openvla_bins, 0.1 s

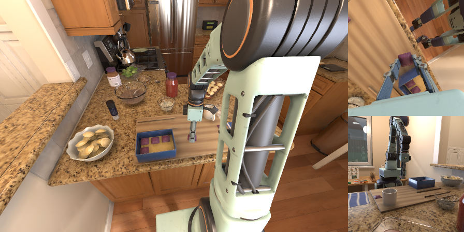R 91 95 656, 1 81 58, -13 58 -81, 42. Base. Camera 1552, 0 -73 -68

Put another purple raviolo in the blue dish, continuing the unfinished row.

109 127 124 125 122 123 74 128 128 128
